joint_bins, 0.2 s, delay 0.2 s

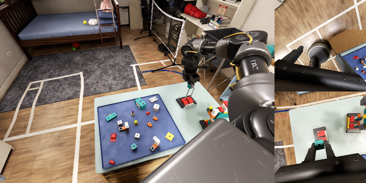R joints 93 66 -119 73 -74 -9 24, 436 -691 200, -9 -33 -94, -96 27 0, 28. L joints 117 48 -126 133 -67 3 -162, 399 320 299, 0 -1 -100, 48 -88 1, 110. Torso joints 801. Base. Camera 117 -45 778, 58 -39 -72, -56 -83 0

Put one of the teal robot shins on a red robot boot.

123 125 128 124 133 129 128 1 128 128 128 128 128 128 128 255 128 128 128 128
